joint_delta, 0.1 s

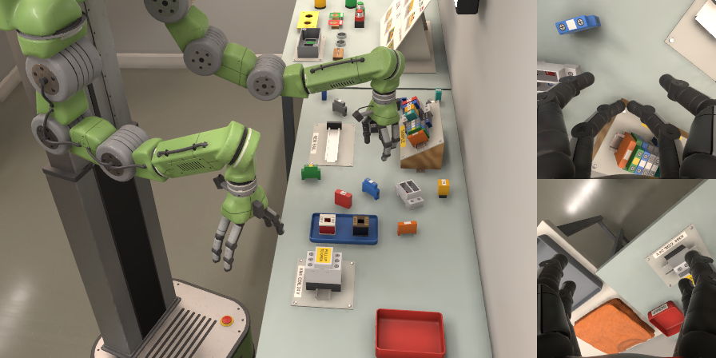R joints 1 -20 89 47 114 155 43, 487 -206 192, 0 0 -100, 35 94 0, 126, tips 18 -74 147, 18 74 147, -18 74 147, -18 -74 147. L joints 18 24 28 53 49 -133 -8, 586 360 95, 0 0 -100, -77 64 1, 72, tips 18 44 147, 18 -44 147, -18 -9 147, -18 9 147. Torso joints 795. Base. Camera 1034 -1048 1142, -39 68 -62, 89 45 -7

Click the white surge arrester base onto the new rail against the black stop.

R500492506504498502499500i500500500r500500500 L501493506505504495502499t500500500i500500500m500500500r500500500 B539498476
